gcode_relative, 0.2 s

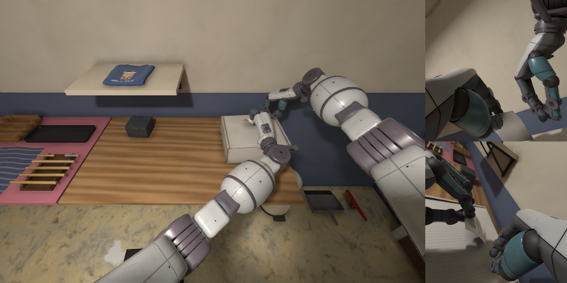R 963 -294 943, 6 9 -99, 57 82 11, 3, tips 21 46 153, 30 70 155, 6 70 155. L 894 -204 967, 88 12 -46, -42 -27 -87, 0, tips 21 -50 152, 29 -65 154, 6 -66 153. Base. Head 0 43. Camera 165 0 1504, 73 0 -68, 0 -100 0

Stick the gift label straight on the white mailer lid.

T1 G91 G1 X0.0 Y0.0 Z0.0 A0.0 B0.0 C0.0 S3.0
T2 G91 G1 X1.6 Y-0.4 Z-1.7 A-1.1 B-0.6 C0.4 S0.2
